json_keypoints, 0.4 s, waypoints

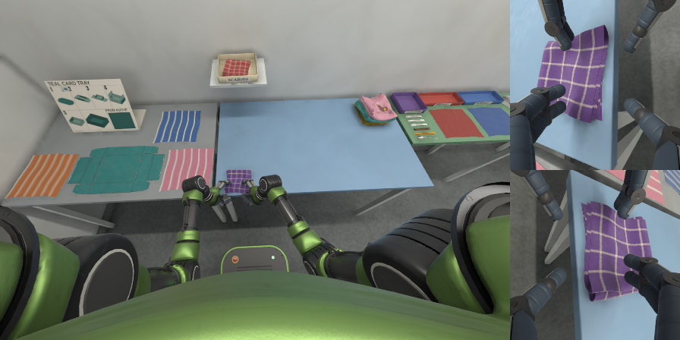R 454 33 781, 49 51 -71, 83 -2 56, 71, tips 0 -44 146, 12 43 147, -12 44 147. L 453 122 782, 46 -52 -72, -84 1 -55, 71, tips 0 45 146, 12 -44 147, -12 -43 147. Base. Camera 97 -2 1673, 48 -2 -88, -4 -100 0
{"right": {"points": [395.4, -28.1, 866.2, 416.2, 33.4, 755.6, 491.5, 32.0, 806.2], "thumb": [0.0, -44.4, 145.8], "index": [11.5, 43.0, 147.3], "middle": [-11.5, 43.9, 146.9]}, "left": {"points": [397.8, 185.3, 868.0, 415.0, 123.1, 757.0, 491.4, 121.8, 807.2], "thumb": [0.0, 45.2, 145.8], "index": [11.5, -43.6, 146.7], "middle": [-11.5, -43.1, 146.9]}, "base": [0.0, 0.0, 0.000]}

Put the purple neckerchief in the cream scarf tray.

{"right": {"points": [398.1, -28.4, 840.0, 418.7, 33.1, 729.2, 494.4, 31.7, 780.1], "thumb": [0.0, -44.6, 145.8], "index": [11.5, 42.8, 147.3], "middle": [-11.5, 43.8, 146.9]}, "left": {"points": [401.0, 185.2, 841.0, 417.9, 123.0, 729.8, 494.9, 121.7, 780.3], "thumb": [0.0, 44.9, 145.8], "index": [11.5, -43.8, 146.7], "middle": [-11.5, -44.1, 147.0]}, "base": [0.2, 0.1, 0.000]}
